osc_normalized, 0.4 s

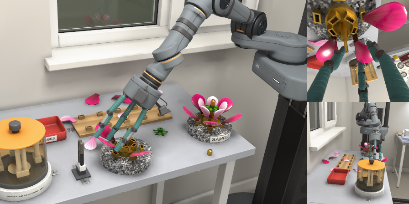R 757 204 98, 59 15 -79, -52 82 -23, 65. Base. Camera 950 1155 746, -28 -84 -47, -96 28 7

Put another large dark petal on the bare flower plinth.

[-0.001, 0.001, -0.012, 0.002, -0.001, -0.013, 0.17, 0.000, 0.000, 0.000]
